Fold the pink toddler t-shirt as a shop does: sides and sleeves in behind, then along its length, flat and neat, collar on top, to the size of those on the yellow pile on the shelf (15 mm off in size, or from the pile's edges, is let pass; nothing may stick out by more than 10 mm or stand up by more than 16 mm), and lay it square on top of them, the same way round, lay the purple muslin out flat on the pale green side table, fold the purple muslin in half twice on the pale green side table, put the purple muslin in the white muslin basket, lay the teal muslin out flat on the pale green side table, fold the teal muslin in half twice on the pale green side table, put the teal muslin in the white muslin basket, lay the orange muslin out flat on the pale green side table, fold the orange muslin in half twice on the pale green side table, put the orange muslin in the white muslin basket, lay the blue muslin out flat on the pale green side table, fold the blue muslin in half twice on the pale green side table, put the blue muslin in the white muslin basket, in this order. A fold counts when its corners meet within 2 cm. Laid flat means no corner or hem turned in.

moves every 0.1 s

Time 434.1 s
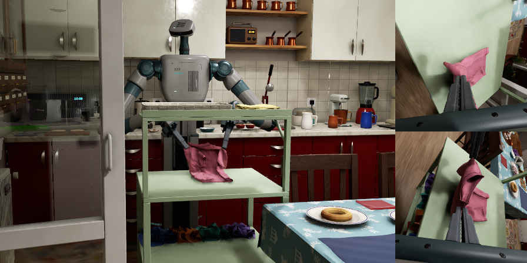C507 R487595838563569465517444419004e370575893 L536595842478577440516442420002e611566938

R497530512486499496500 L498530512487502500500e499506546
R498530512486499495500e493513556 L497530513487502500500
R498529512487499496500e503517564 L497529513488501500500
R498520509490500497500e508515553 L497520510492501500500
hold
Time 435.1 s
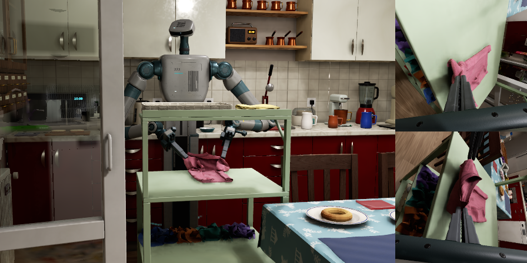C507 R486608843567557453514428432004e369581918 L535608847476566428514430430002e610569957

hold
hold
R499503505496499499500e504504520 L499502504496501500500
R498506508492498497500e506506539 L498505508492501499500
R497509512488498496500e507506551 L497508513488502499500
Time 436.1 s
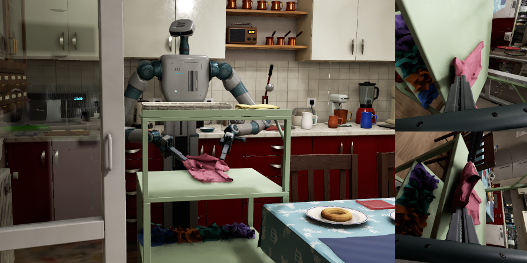C507 R485613849573541445511414450004e370582940 L534612853474549417511416447002e604571975

R496512515486498495500e496495522 L496511516486503499500e464510549
R497513516486497495500e493494515 L496511517486503499500e458510550
R496514518486496495500e490493508 L496512518485503498500e453510548
R496514517486496496500 L497513518485503498500e448510546
R495514517486496496500 L496514518485503498500
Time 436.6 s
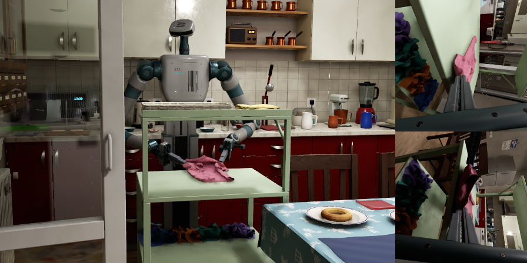C507 R484618855578525442507406468004e368580946 L532617859471532410507407465002e588574994

R495513516487497496500 L497514518486503498500
R497509512491497497500 L497510514
L499505509495501499500
R500502503
L500500501
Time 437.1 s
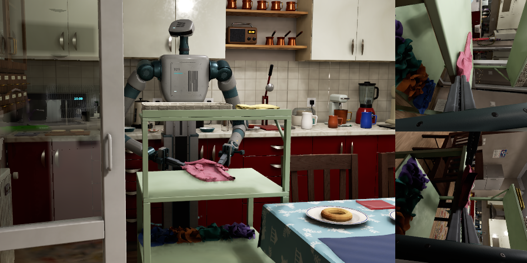C507 R482622859580516442504402479004e364578943 L531621864468521407505403476002e573577999

L500500500
hold
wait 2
L500500499
R500500500
hold
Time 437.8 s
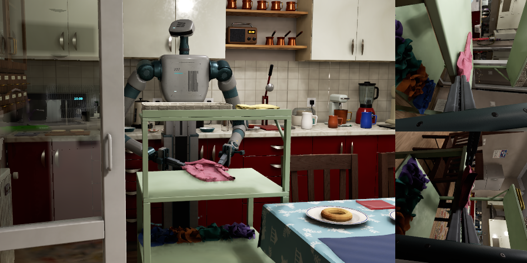C507 R483622859580516443504402479004e364578942 L531621864468521407505403476002e573577999

hold
hold
L500499501500500500522
hold
hold
hold
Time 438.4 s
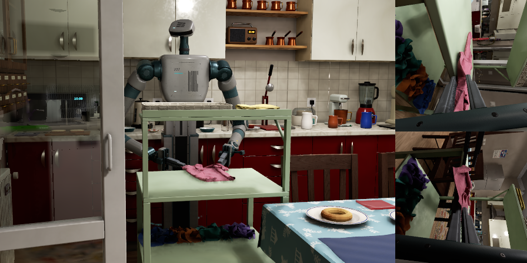C507 R482622859580516443504402479004e364578942 L531621864468521408505403476024e573577999

hold
hold
hold
hold
L504498514501501501500
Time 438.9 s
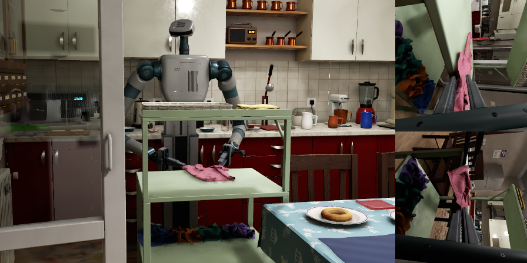C507 R482622859580516443504402479004e364578942 L531621864468521408505403476024e573577999

L507496525503501501500
L507496526
hold
hold
hold
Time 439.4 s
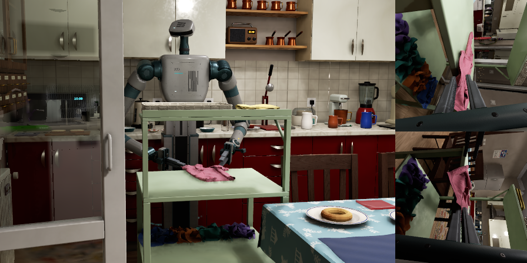C507 R483622859580516443504402479004e364578942 L533620871467523408506404473024e576572999

hold
R500499500499500500526
hold
hold
hold
hold
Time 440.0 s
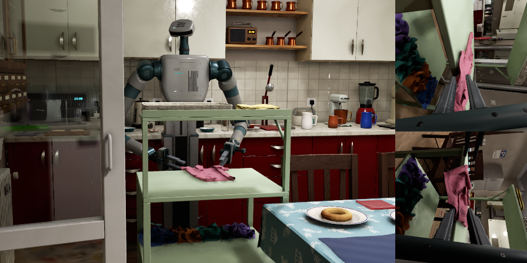C507 R483622859580515443504402480030e364578942 L533620871467523408506404473024e576572999

hold
hold
hold
hold
hold
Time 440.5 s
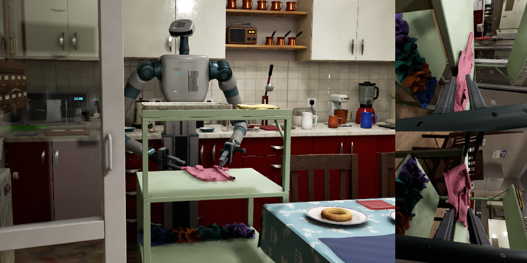C507 R483622859580515442504402480030e364578942 L533620871467523408506404473024e576572999

hold
R492498505502500500500 L502493502504500501500
R484496511504500500500e483488505 L503486504508500502500
R478495515506500501500e476482508 L505480505511500502500
R477493515507501501500e477481510 L505478504513500502500
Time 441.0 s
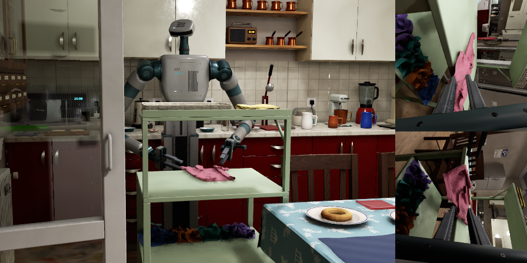C507 R478621862580519443505403475030e360575944 L534616872467530411507406466024e585569999

R482485507511502503500 L504475495515500503500
R488475499516503504500 L503472484518500504500
R493467492519503505500 L502470476520500504500
R495464489521503506500 L502470474522500504500e564477416
R494464488522503507500 L502470474522501504500
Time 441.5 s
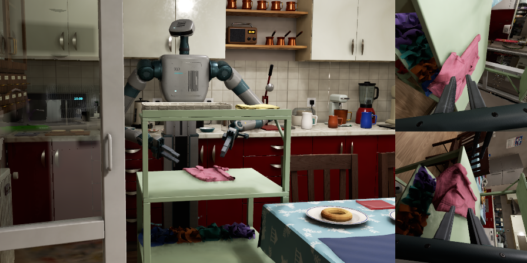C507 R474610861577536447509412454030e362573956 L536604864466550420513419443024e612560984

R495465486522504507500 L502471474522501504500
R500471479521503507500 L501477473520501504500
R506478469520503506500 L499483472518501503500
R512483461519502506500 L498488470516501503500
R515486458519502506500 L497490469516501503500
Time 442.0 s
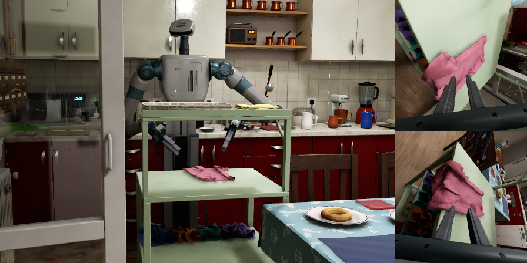C507 R476600850571556457514430430030e376584947 L536597853463567436516437424024e623554956

R516485457519501507500 L497491468515501503500
R516485457519501507500e529510403 L498491469516500504500
R516485458519501507500 L498491470515500504500
R515485457519501506500 L498490470515500503500e496491447
R516485458519501506500 L497490470515501503500
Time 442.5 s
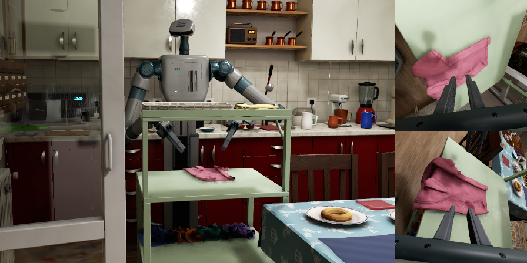C507 R482595832564572474518452414030e389589910 L535594840459577452518455413024e622553935

R515485459518501506500 L497491471514501503500
R511488471513501505500 L498493479511500502500
L499495489506500501500
hold
hold
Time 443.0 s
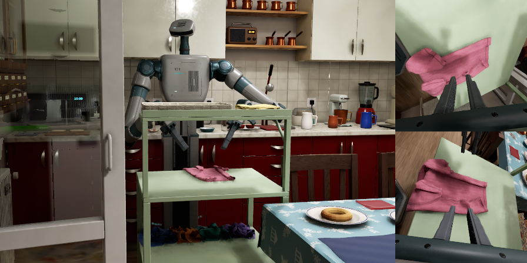C507 R486592823560578484519466408030e398584889 L535592833457582461519466408024e620550922

hold
hold
hold
R500503500e503505500 L499503500e500503499
R499509501e503511500 L499509501e500510499
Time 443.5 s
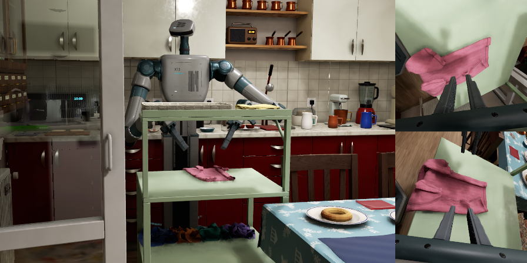C507 R486592823560578483519466408030e399585889 L535592833457582461519466408024e620550922

R499519501e502520501 L499519501e500519500
R499528501e500525502 L499527501e499527501
R500532500e500528502 L499532501e498530501
R500531501e500528501 L499531501e499530501
R499528501e500528500 L500528501e499528500
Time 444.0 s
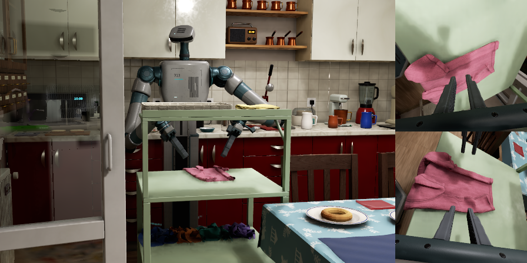C507 R486604823560578484519466408030e399594890 L535604833457581461519466408024e620560922

R499526501e500527499 L500527501e500528499
R499525501e500527499 L500526501e500527499
R499522501e501526497 L499522501e500526498
R499515501e502521496 L499515501e501520497
hold
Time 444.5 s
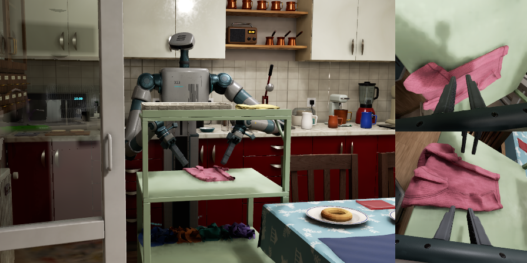C507 R486613823560578483519466408030e399605890 L535613833457582461519466408024e620570922

R500501500
hold
hold
hold
R511500490504499498494 L501499486502501503500
R522499480507499497500 L502498471505501506500
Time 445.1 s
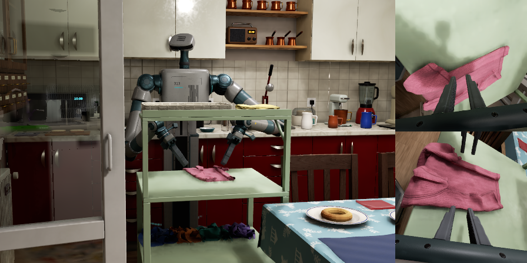C507 R486613822561578484519466408024e400606888 L535613833457581462519467408024e620571921

R532499471510499496500 L503497458507502509500
R534499467511499496500e537486462 L503498454508502510500
R535498467511498496500e539484462 L503497454508502510500
R535497467511498496500e539482463 L503497455508502510500
R535501467511499497500e539480464 L503500455508501509500
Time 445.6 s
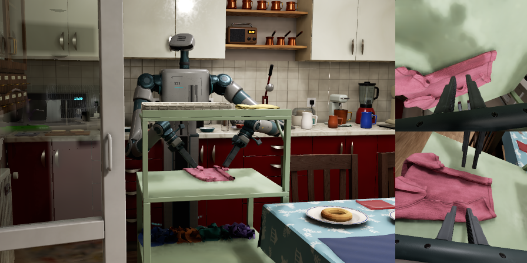C507 R500613809565576498520480404024e413601874 L537613815445579472520480404024e614570908

R536505467511500498500e539478465 L502505455508501509500
R536509467511500499500e539475466 L502509454509501508500
R534512469510500499500e537474468 L502512456508501508500
R524518478e527482479 L501516468506500505500
R513522488e515492492 L500521484
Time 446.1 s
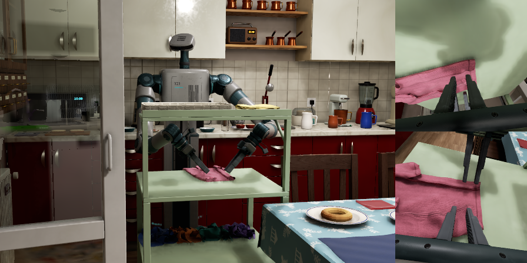C507 R514617796567574510521495402024e428591861 L538617797435574483519494402024e603569891

R504518497 L499517495
R499510501500501500500
L499503501
hold
R499500500
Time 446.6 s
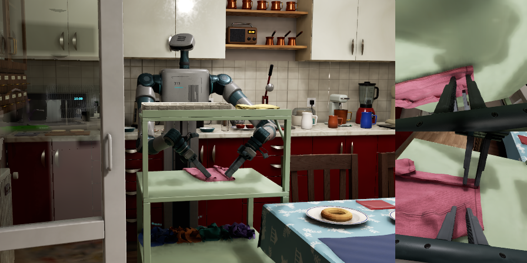C507 R515622796567574510520495402024e429591861 L538621795435574483520495402024e600570890

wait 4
L499498502
hold
hold
L499499501
hold
hold
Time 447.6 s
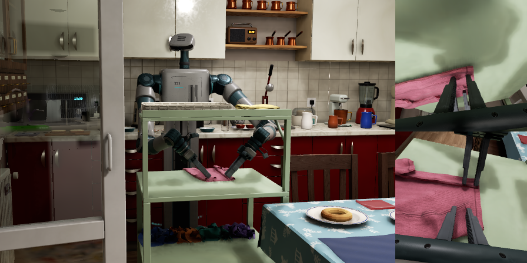C507 R515622795567574510520495402024e429591861 L538621796435574483520495402024e601570891

L500500501
R499500501499500500500 L500501501
R499501501 L500502501
L500502500
R499501500
hold
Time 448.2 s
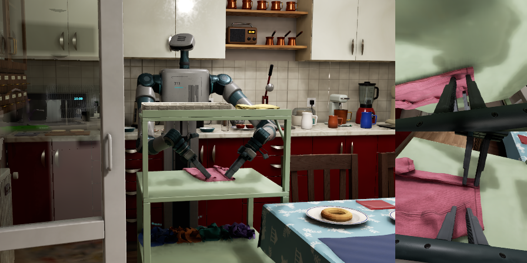C507 R515622795567574510520495402024e429592861 L538622796435574483520495402024e600571891

hold
L499500501
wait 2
R498500495500500501500 L499500495
R497500490500501501500 L498500490499501500500
R497500486 L497500485499502500500
R497500485501502500500 L496500483
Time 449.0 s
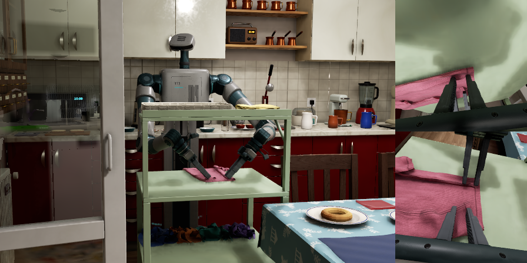C507 R515622793566574510520495402024e429590859 L538622793435574483519495402024e598570888

R497500484 L496499482499502499500
R497500484501502500500 L496500483
R497500484 L496500483499502499500
R497500484501502501500 L497500483
R498500484 L497500482
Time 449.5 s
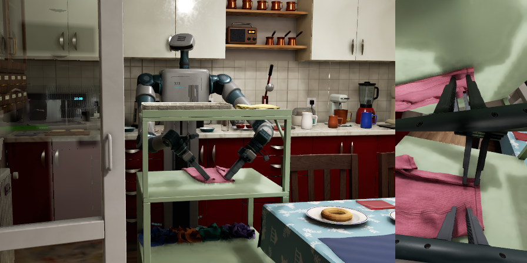C507 R514622786566574510518497402024e430586855 L536622786435574484517494402024e592567881

R498500484501502501500 L497500482499501500500
R498500484 L497500482498501499500
R497501484500502500500e508488490 L497500483498502499500
R497501484500502500500e508488490 L497500483
R497501484500503501500e508488490 L497500483499502499500
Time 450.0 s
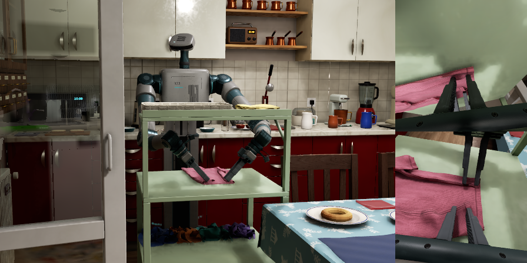C507 R513622780566574509515498401024e433581851 L536622779434574485514493401024e586564874

R497501484501502501500 L496500483
R497501484501502501500 L497500482499501499500
R497501484 L497500482499501499500
R498501485500502501500 L497500483498501499500
R498501489 L497500489499501499500
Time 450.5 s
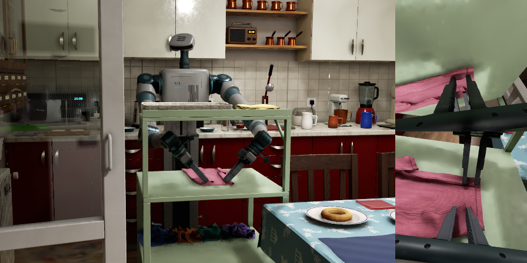C507 R512622773566574509513500401024e434575846 L535622772434574486512492401024e577557866

hold
hold
R500501501
hold
hold
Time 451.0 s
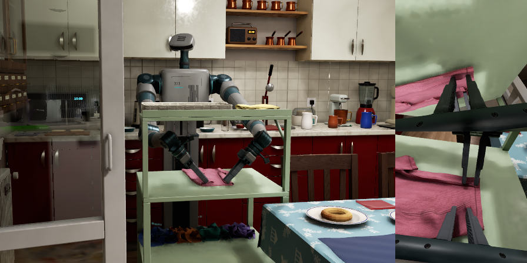C507 R512622772566575508512500401024e435574845 L534622770434574486511492401024e574556863

R500501501500500500492 L500500501499500500492
hold
R500501501500500500493 L500500501499500500492
R500501502
R500501502500500500496 L499500501500500500496
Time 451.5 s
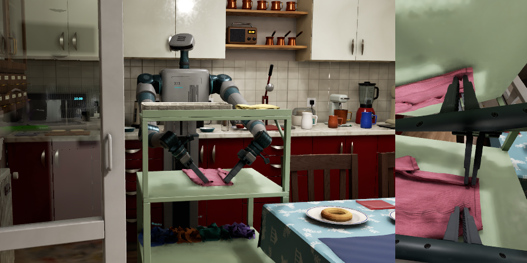C507 R512622771566575508512499401002e435574845 L534622770434574486511491401004e574556863

hold
R500501502500500500497 L499500501500500499497
hold
hold
hold
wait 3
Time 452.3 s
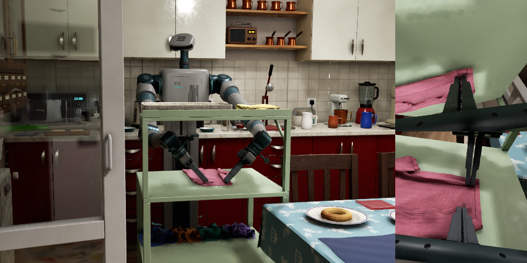C507 R512622771566575508512499401002e435574845 L534622770434574486511491401003e574555863

hold
hold
hold
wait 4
R499498501 L499499503499499500500
R499496500501500500500 L499497504
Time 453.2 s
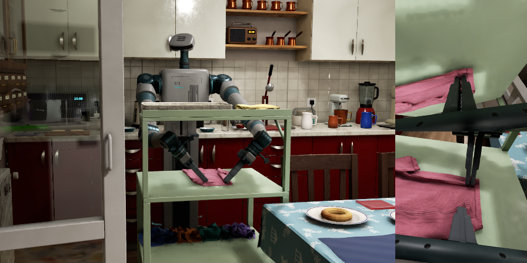C507 R512622771566575508512499401000e435574845 L534622770435574486511491401003e574555863

R499494499 L499496506
R499492499501502500500 L498495506
R497492497500506500500 L497494506
R494494495500510500500 L496494505
R492496493500513500500 L494494505
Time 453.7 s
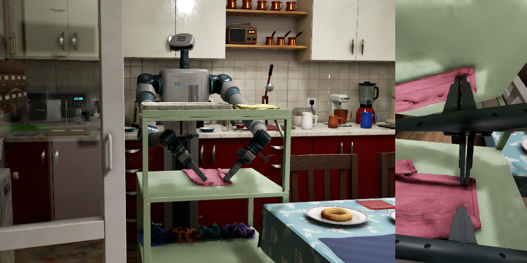C507 R511620770566575504505501400000e434575846 L534621772435574485512491401003e578558866

R492497491500514500500 L494494505
R493499491500514500500 L495495504
R494502493500513500500e500511509 L496496503
R495503494500512500500 L496497503
R496503496
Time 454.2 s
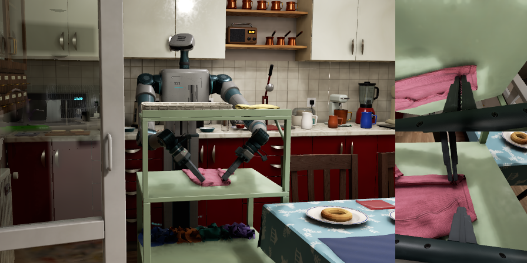C507 R508621766566575492487501401000e431580850 L532620772434574485512491401003e579559867

L498498502
hold
hold
R498485505499498500526
R496472511499495500500
R497466525498490500500
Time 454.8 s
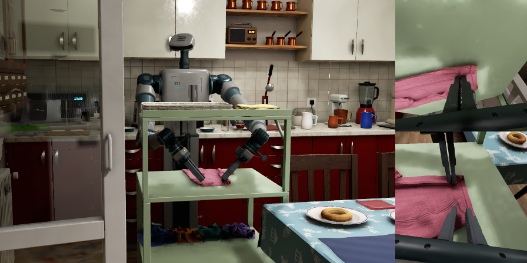C507 R507618767566575491487500401026e430581851 L532620772434574485512491401003e579559868

R499469540498486502500
R502474552497483503500e493508507
R503475556497481504500e495509508
R503475558497481504500e497507507
R504477558498481504500e497506505
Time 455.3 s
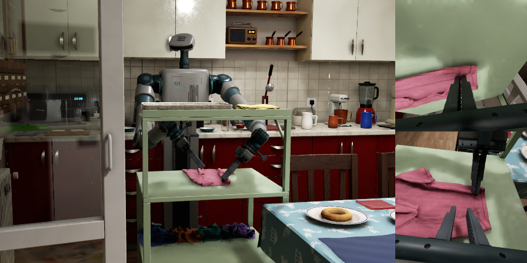C507 R508607785564577502508496400026e426585854 L532620772434574485512491401003e579559868

R507482556498486504500e500508508
R511488555499492504500e497509509
R515493554500497504500e494509509
R517494553500499504500e490505506
R517495553500499504500e490503503
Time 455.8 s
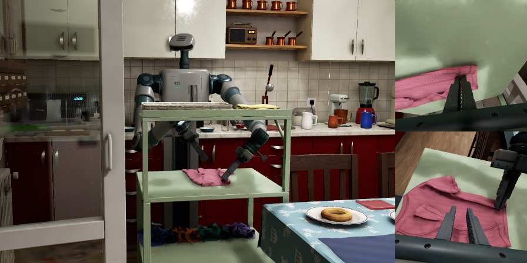C507 R512602806558581507520494402026e424589857 L532619772434574485512491401003e579559868

R517496553500499504500e495504504
R517496553500500504500e496501501
R516496550500500504500e499500500
R511496536
hold
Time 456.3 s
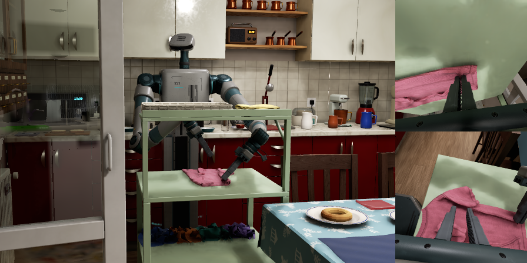C507 R519600826553584506520494402026e422590859 L532619772434574485512491401003e579559868

R502498508
hold
hold
hold
R509504500501495500500
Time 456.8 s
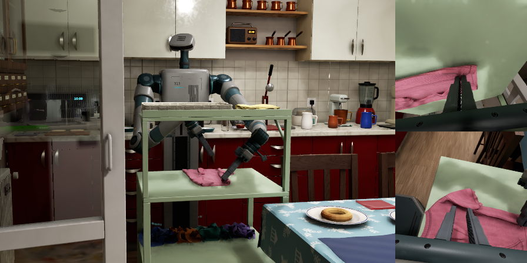C507 R520600828553584507520495402026e422590859 L532619772434574485512491401003e579559867

R519509499502491499500
R528513498503487499500
R531515497503486498500
R531514497503486498500
R530515498503486498500
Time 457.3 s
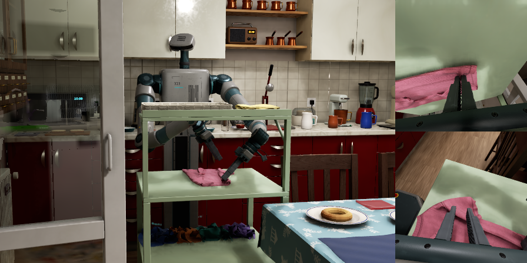C507 R531606826552583520537499407026e430586855 L532620772434574485512491401003e579559868

R530514498503486497500e532488493
R530515497502487497500
R526517497502489497500
R521519496501491498500
R516521496501493498500
